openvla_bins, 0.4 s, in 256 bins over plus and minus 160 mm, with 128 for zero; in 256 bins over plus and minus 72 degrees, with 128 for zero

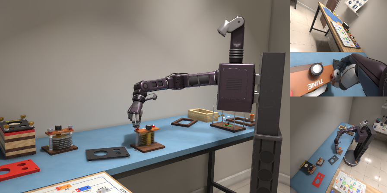R -38 142 1313, -1 99 15, -29 14 -95, 25, tips 13 22 104, 21 59 105, 5 59 105, -8 34 49, -18 31 48. Base. Camera 455, 1 -99 -15

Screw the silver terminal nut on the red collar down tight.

124 127 129 128 128 128 89 128 127 128 128 129 128 128 128 128 128 128 130 128 129 129 128 128 128
